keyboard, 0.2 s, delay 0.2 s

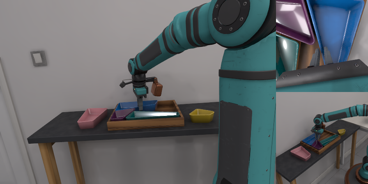R -16 300 840, -4 99 13, -22 -13 97, 15. Camera 348, -2 25 97, 100 9 0

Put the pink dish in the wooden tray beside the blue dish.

> a36 r7 s3 q11 z13
